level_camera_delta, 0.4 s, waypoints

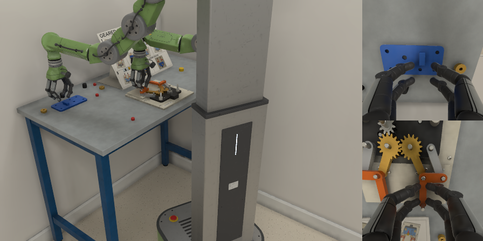R -197 730 1696, 0 100 -1, -57 -1 -82, 8, tips 19 -10 146, 18 14 146, -18 13 146, -18 -12 146. L -557 730 1581, 0 100 0, -62 0 -79, 32, tips 19 24 147, 18 -24 146, -18 -24 146, -18 24 147. Base. Camera 776, 0 48 88, 100 1 0

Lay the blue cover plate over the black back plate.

R500504500500499500492t500527485i500463477m500463477r500535478 L500500500500500500499t500501500i500501500m500500500r500500500 B500499500
